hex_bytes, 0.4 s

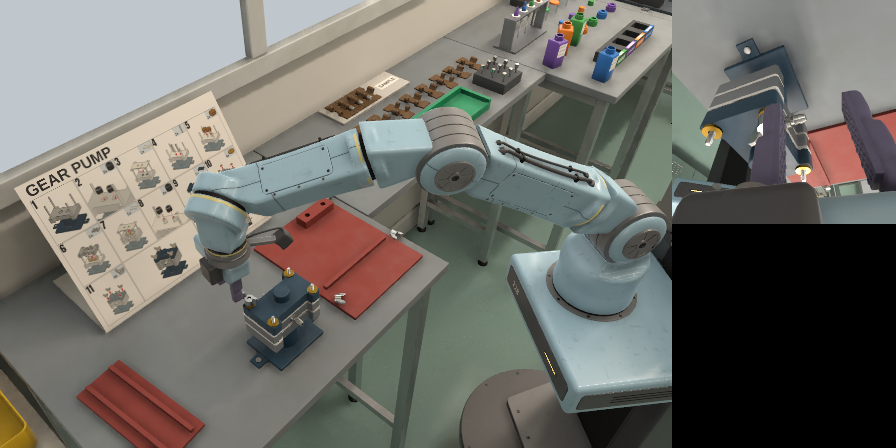R -165 739 631, 0 100 0, -64 0 77, 38. Base. Camera 884, 0 68 73, 100 0 0

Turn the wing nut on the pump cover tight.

66879D7FC800800800797800800800
